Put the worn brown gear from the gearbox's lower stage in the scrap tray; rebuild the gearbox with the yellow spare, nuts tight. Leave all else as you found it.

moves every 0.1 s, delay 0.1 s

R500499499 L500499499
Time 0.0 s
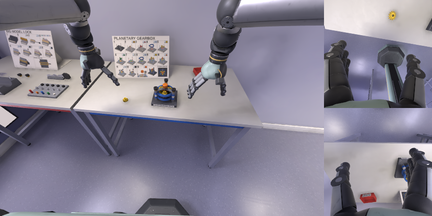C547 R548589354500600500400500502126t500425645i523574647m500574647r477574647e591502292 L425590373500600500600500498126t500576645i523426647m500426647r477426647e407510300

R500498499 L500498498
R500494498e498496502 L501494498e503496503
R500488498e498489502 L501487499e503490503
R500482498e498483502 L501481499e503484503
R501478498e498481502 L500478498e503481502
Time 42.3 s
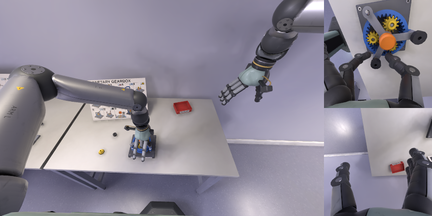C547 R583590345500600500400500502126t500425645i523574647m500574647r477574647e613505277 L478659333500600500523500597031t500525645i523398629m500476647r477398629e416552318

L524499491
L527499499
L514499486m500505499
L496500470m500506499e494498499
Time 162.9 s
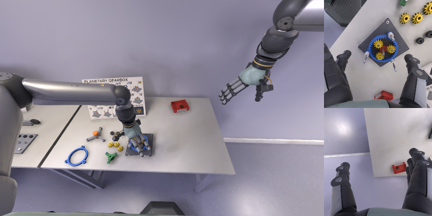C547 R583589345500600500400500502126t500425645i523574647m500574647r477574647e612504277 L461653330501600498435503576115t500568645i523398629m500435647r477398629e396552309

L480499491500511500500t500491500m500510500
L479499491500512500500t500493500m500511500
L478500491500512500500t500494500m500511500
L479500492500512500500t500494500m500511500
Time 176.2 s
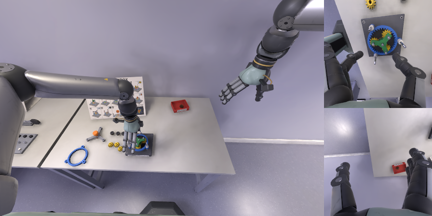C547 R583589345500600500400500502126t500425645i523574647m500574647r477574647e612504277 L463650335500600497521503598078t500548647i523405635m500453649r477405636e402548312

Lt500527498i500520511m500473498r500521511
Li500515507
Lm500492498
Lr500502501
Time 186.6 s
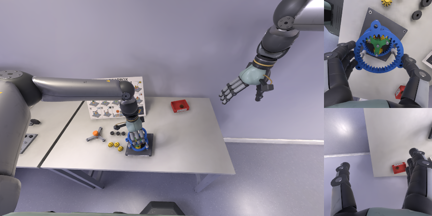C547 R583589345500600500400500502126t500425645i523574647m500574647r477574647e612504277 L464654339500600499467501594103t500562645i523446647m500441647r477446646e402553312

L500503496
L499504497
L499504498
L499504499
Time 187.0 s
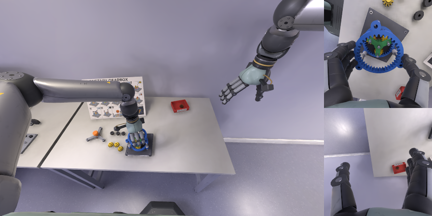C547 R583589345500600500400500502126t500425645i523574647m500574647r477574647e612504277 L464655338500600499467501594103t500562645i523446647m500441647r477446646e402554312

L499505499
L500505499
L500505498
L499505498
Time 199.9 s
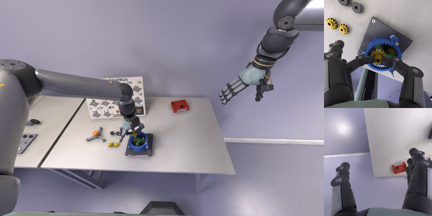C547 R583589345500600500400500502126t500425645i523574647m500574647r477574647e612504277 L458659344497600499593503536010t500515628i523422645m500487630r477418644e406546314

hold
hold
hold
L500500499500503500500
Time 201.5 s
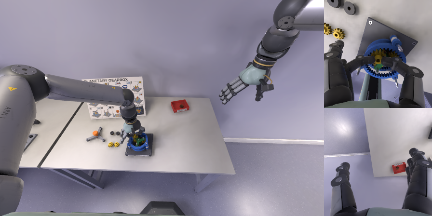C547 R583589345500600500400500502126t500425645i523574647m500574647r477574647e612504277 L458666344497600499595503530010t500515628i523422645m500487630r477418644e408551315

L500505499
L499504499
hold
hold
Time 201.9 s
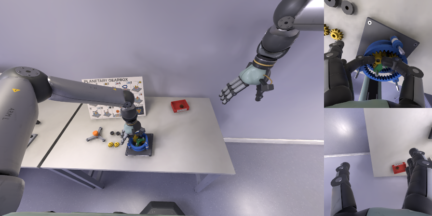C547 R583589345500600500400500502126t500425645i523574647m500574647r477574647e612504277 L458668344497600499595503530011t500515628i523422645m500487630r477418644e408552315

Lt500495498
Lt500498499m500504498
Lt500501500m500501500
Lm500499500
Lt500501500
Lt500501500m500499500
Lt500502500m500498500
Lt500503499m500497499
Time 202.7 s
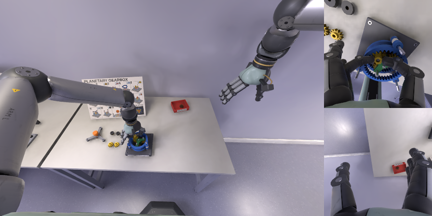C547 R583589345500600500400500502126t500425645i523574647m500574647r477574647e612504277 L458668344497600499595503530015t500518628i523422645m500485631r477418644e408552315

hold
Lt500501500i500494497m500498500r500495497
Li500486492r500489493
L500492499t500500501i500483490r500488492
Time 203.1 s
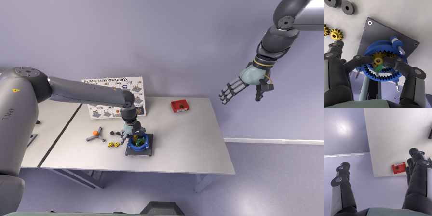C547 R583589345500600500400500502126t500425645i523574647m500574647r477574647e612504277 L458668344497600499595503530019t500520628i523417643m500483630r477414642e408552315

L500481498i500484489r500488492
L498472498500498500500i500488491r500489491
L495470498500494500500r500492493
L492478498500490500500i500495496
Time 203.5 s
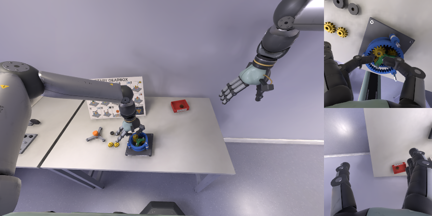C547 R583589345500600500400500502126t500425645i523574647m500574647r477574647e612504277 L457658343497600499594503534019t500520629i523400632m500482630r477402633e405546313

L488491497500486500500r500498498
R499499499 L486498497500483500500r500495496
L485500497500482500500
L486500497500483500500
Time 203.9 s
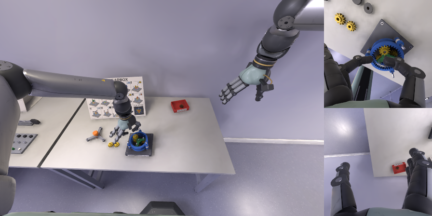C547 R583589345500600500400500502126t500425645i523574647m500574647r477574647e612504277 L452656343497600499584503555019t500520629i523398629m500482630r477401632e399546310

L486499497500482500500
L486499497500482500500r500498498e491501495
L485500496500482500500e492501495
L486500496500482500500
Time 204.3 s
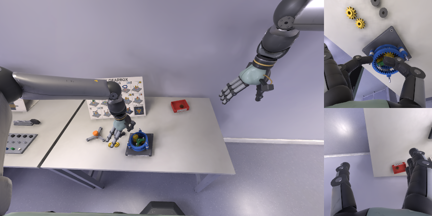C547 R583589345500600500400500502126t500425645i523574647m500574647r477574647e612504277 L446656342498600498565503576019t500520629i523398629m500482630r477399631e394547308

L486499497500483500500r500498498
L486500497500483500500
L486503497500483500500r500497497
L486507497500483500500
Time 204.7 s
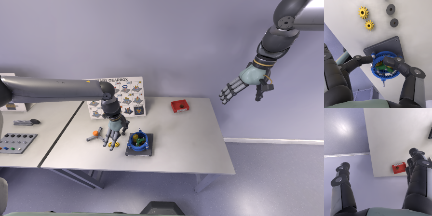C547 R583589345500600500400500502126t500425645i523574647m500574647r477574647e612504277 L440656341499600497543503590019t500520629i523398629m500482630r477399631e389548304

L486510497500483500500
L486513497500482500500
L486515497500482500500
L486516497501482500500
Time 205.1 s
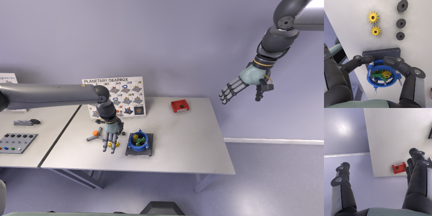C547 R583589345500600500400500502126t500425645i523574647m500574647r477574647e612504277 L434662340499600497517503598019t500520629i523398629m500482630r477399631e385553302

L487515497501483500500
L487515497500483500500
L487515497500483500500
L490516497501487500500e498508498
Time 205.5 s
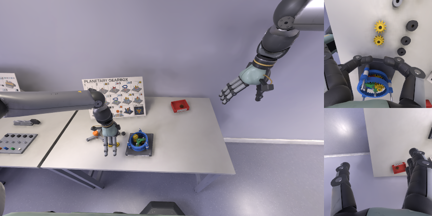C547 R583589345500600500400500502126t500425645i523574647m500574647r477574647e612504277 L428669339500600497492503600019t500520629i523398629m500482630r477399631e382557299

L494518498501493500500
L497514499500497500500
hold
hold
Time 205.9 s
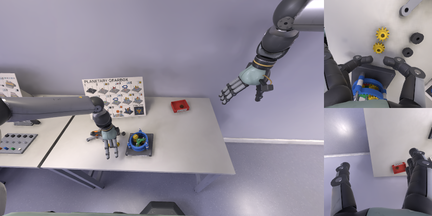C547 R583589345500600500400500502126t500425645i523574647m500574647r477574647e612504277 L427675339501600497484503599019t500520629i523398629m500482630r477399631e382560299

hold
L499503498500497500500
L499509498500495500500
L499516499500494500500
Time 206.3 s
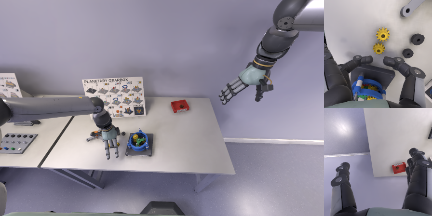C547 R583589345500600500400500502126t500425645i523574647m500574647r477574647e612504277 L426677339501600497481503598019t500520629i523398629m500482630r477399631e383562299

L499520500501495500500
L499519499
L500514499500499500500
L500506499
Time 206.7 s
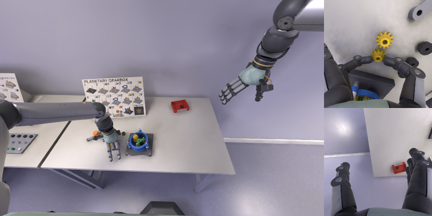C547 R583589345500600500400500502126t500425645i523574647m500574647r477574647e612504277 L426685339501600497476503597019t500520629i523398629m500482630r477399631e384566300

hold
hold
Lt500500501
Lt500498500m500502500r500498498
Lt500495500m500505500
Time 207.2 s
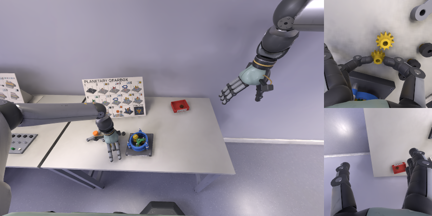C547 R583589345500600500400500502126t500425645i523574647m500574647r477574647e612504277 L426685339501600497476503597019t500519629i523398629m500483630r477400631e384567300

hold
Lt500499500m500500501
Lt500500499m500502498r500498498
Lt500498498i500503503m500506496r500501500
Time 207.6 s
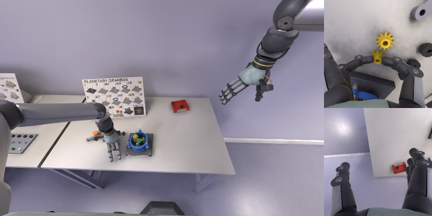C547 R583589345500600500400500502126t500425645i523574647m500574647r477574647e612504277 L426685339501600497476503597014t500517628i523398629m500485630r477401632e384566300

Lt500496497i500507506m500510494r500504503
Lt500496498i500508506m500507497r500506505
Li500507506m500505498r500505504
Lt500497499i500506505r500503502
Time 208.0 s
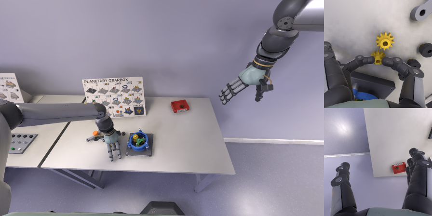C547 R583589345500600500400500502126t500425645i523574647m500574647r477574647e612504277 L426686339501600497476503597012t500516628i523405636m500486629r477408638e384567300

Li500507504r500503502
Lt500498500i500505504m500503500
Li500501501
Li500496497m500503499
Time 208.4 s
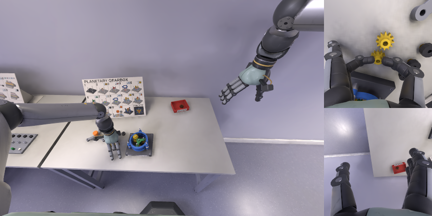C547 R583589345500600500400500502126t500425645i523574647m500574647r477574647e612504277 L426686339501600497476503597013t500516628i523413641m500486630r477411640e384567300

Lt500497499m500505498r500499499
L500496499
L500486499i500501500
L502474499i500503502r500501501
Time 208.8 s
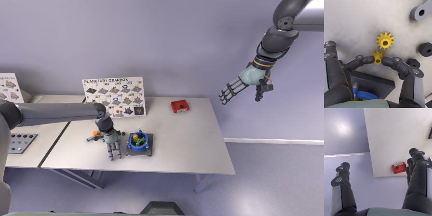C547 R583589345500600500400500502126t500425645i523574647m500574647r477574647e612504277 L426682339501600497476503597012t500516628i523410639m500486630r477410639e384565299

L505462499
L512456499500502500500i500504502r500502501e499476501
L521456500500503500500i500502501r500498498
L530460500499504501500i500502501m500506497r500498498
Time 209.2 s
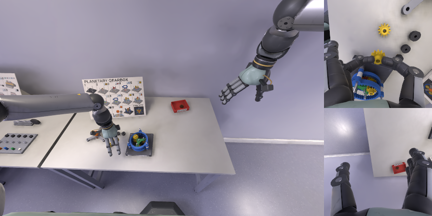C547 R583589345500600500400500502126t500425645i523574647m500574647r477574647e612504277 L431666339501600498478502598012t500516628i523414641m500486630r477412640e383556299

L538467501499505501500t500496498i500504502m500507496r500503501
L544476501500506500500t500496499i500505503m500506497r500507504
L547488501500507500500t500497499i500505503m500505498
L548495501500507500500i500503501m500504498r500506503e536498523
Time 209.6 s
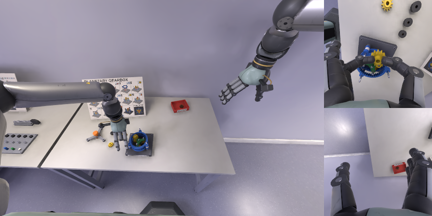C547 R583589346500600500400500502126t500425645i523574647m500574647r477574647e612504277 L449656340500600498487502599012t500516628i523418643m500486630r477415642e392552307

L548498500500507500500i500500499r500503501e539499522
L542499500500506500500i500498499r500501500e536501518
L534502500500505499500i500497498r500498499
L524506500500504499500
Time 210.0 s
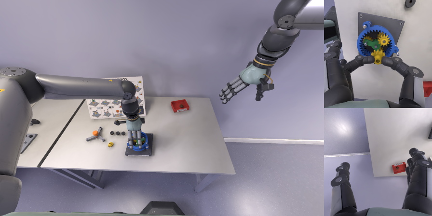C547 R583589345500600500400500502126t500425645i523574647m500574647r477574647e612504277 L467656341500600497496503600012t500516628i523417643m500486630r477418643e407552315

L512512499
L505513499
hold
L499501499
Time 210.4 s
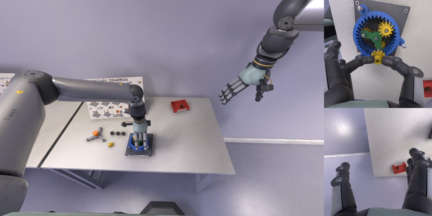C547 R583589345500600500400500502126t500425645i523574647m500574647r477574647e612504276 L471660341500600497498503600012t500516628i523417642m500486630r477416642e411555316

hold
hold
L499500499500501500500
L497501499500502500500
L496503499500503500500
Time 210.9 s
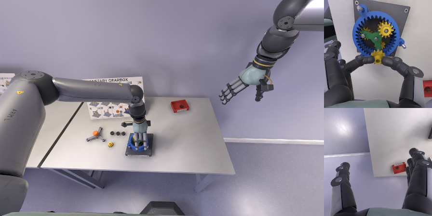C547 R583589345500600500400500502126t500425645i523574647m500574647r477574647e612504277 L471660341500600497499503600012t500516628i523417642m500486630r477416642e410555316

L497504499
L499505498
L500505498
L499505499
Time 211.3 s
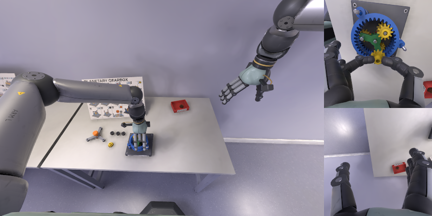C547 R583589345500600500400500502126t500425645i523574647m500574647r477574647e612504277 L470663340500600497501503600012t500516628i523417642m500486630r477416642e411556316

L499504499
L499504499
L499505499
L500506499
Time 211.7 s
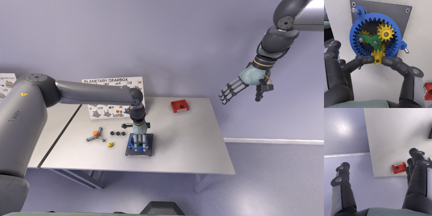C547 R583589345500600500400500502126t500425645i523574647m500574647r477574647e612504277 L470665341500600497501503600012t500516628i523417642m500486630r477416642e411558316

L500505499
L500504499
L499505499
L499504499
